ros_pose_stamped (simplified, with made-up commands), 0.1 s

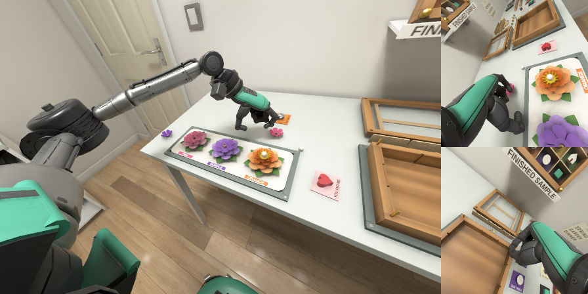R 558 -287 969, 0 -1 -100, 100 -1 0, 0, tips 13 41 123, 18 52 126, 6 44 68, -10 41 61, -21 40 55. L 550 173 873, -1 -1 -100, -48 88 0, 31, tips 16 -15 107, 16 -78 108, 6 -44 74, -10 -41 66, -21 -40 59. Base. Head 31 30. Camera 202 47 1164, 57 45 -69, 50 -86 -15
right_pose: {position: {x: 0.5579, y: -0.2871, z: 0.9686}, orientation: {x: 0.710, y: 0.704, z: -0.003, w: 0.001}}
right_gripper: {position: 0.0000}
right_thumb: {thumb_x: 0.0134, thumb_y: 0.0412, thumb_z: 0.1230}
right_index: {index_x: 0.0183, index_y: 0.0517, index_z: 0.1256}
right_middle: {middle_x: 0.0060, middle_y: 0.0435, middle_z: 0.0681}
right_ring: {ring_x: -0.0099, ring_y: 0.0410, ring_z: 0.0607}
right_little: {little_x: -0.0215, little_y: 0.0402, little_z: 0.0547}
left_pose: {position: {x: 0.5499, y: 0.1729, z: 0.8725}, orientation: {x: 0.247, y: -0.969, z: 0.002, w: 0.007}}
left_gripper: {position: 0.0312}
left_thumb: {thumb_x: 0.0162, thumb_y: -0.0149, thumb_z: 0.1075}
left_index: {index_x: 0.0162, index_y: -0.0785, index_z: 0.1083}
left_middle: {middle_x: 0.0064, middle_y: -0.0437, middle_z: 0.0741}
left_ring: {ring_x: -0.0098, ring_y: -0.0407, ring_z: 0.0658}
left_little: {little_x: -0.0214, little_y: -0.0395, little_z: 0.0590}
base: {forward: 0.0000, left: 0.0000, turn_left: 0.000}
head: {pan: 0.544, tilt: 0.518}

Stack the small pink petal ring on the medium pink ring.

right_pose: {position: {x: 0.5579, y: -0.2872, z: 0.9690}, orientation: {x: 0.710, y: 0.704, z: -0.003, w: 0.000}}
right_thumb: {thumb_x: 0.0139, thumb_y: 0.0445, thumb_z: 0.1221}
right_index: {index_x: 0.0184, index_y: 0.0492, index_z: 0.1247}
right_middle: {middle_x: 0.0060, middle_y: 0.0435, middle_z: 0.0680}
right_ring: {ring_x: -0.0101, ring_y: 0.0407, ring_z: 0.0615}
right_little: {little_x: -0.0211, little_y: 0.0402, little_z: 0.0546}
left_pose: {position: {x: 0.5871, y: 0.1439, z: 0.8629}, orientation: {x: 0.238, y: -0.971, z: 0.004, w: 0.001}}
left_gripper: {position: 0.0311}
left_thumb: {thumb_x: 0.0162, thumb_y: -0.0155, thumb_z: 0.1073}
left_index: {index_x: 0.0162, index_y: -0.0782, index_z: 0.1084}
left_middle: {middle_x: 0.0064, middle_y: -0.0437, middle_z: 0.0736}
left_ring: {ring_x: -0.0098, ring_y: -0.0407, ring_z: 0.0659}
left_little: {little_x: -0.0209, little_y: -0.0396, little_z: 0.0586}
base: {forward: 0.0000, left: -0.0001, turn_left: 0.000}
